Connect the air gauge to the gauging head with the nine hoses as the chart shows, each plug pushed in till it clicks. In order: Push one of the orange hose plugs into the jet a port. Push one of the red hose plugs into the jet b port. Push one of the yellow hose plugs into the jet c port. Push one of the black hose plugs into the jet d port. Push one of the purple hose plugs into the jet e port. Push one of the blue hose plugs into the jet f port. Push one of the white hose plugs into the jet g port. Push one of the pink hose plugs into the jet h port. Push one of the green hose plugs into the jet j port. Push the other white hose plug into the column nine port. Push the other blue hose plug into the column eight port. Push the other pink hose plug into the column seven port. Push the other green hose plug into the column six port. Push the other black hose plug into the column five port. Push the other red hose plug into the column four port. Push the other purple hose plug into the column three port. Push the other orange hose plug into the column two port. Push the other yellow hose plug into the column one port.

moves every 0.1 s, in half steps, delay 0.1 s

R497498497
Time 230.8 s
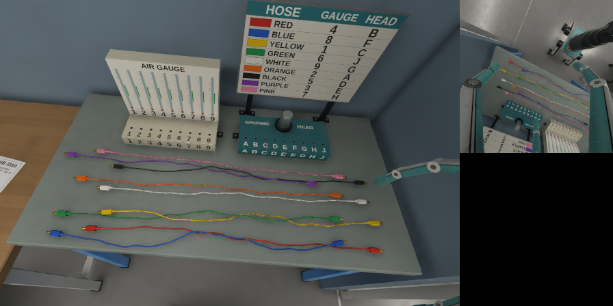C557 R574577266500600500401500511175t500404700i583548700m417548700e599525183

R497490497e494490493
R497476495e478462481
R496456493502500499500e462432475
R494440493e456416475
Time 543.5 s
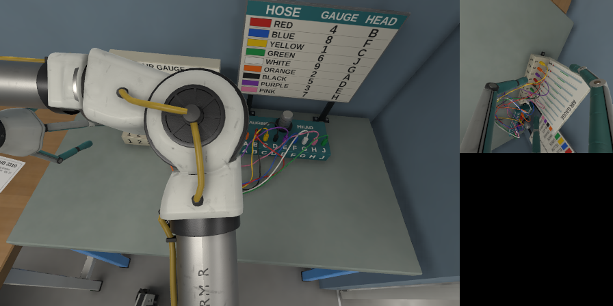C557 R423617336520577561524436573130t500466705i578545701m422545701e496550289

Rt500468499
Rt500468496
Rt500471495
Rt500479496
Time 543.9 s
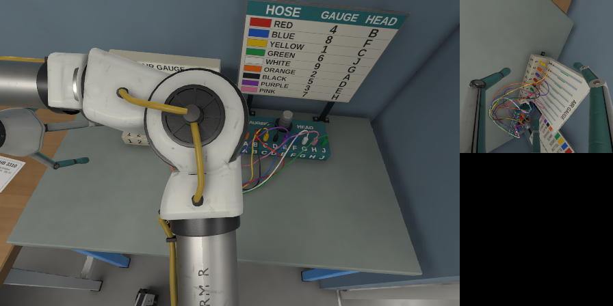C557 R423617336520577561524436573167t500422703i584548700m417548700e496550289

Rt500486497
hold
hold
hold
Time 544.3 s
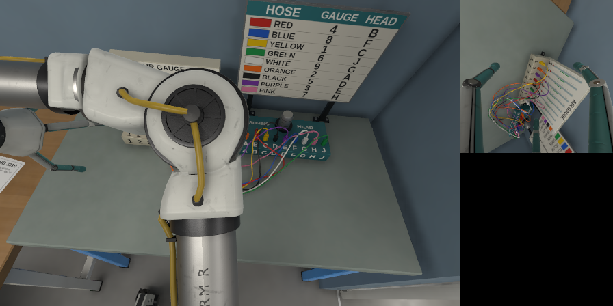C557 R423617336520577561524436573175t500404699i584548700m417548700e496550289

hold
hold
hold
hold
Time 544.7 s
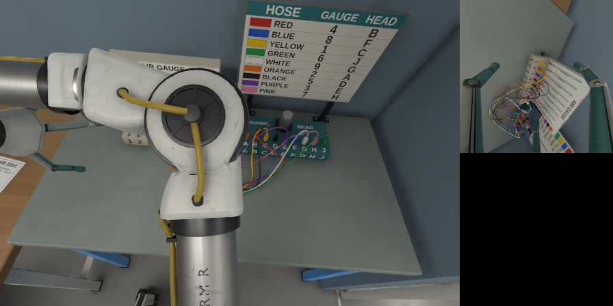C557 R423617336520577561524436573175t500404699i584548700m417548700e496550289

hold
hold
hold
hold
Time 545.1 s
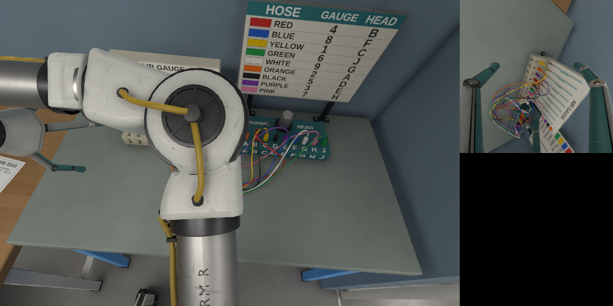C557 R423617336520577561524436573175t500404699i584548700m417548700e496550289

done
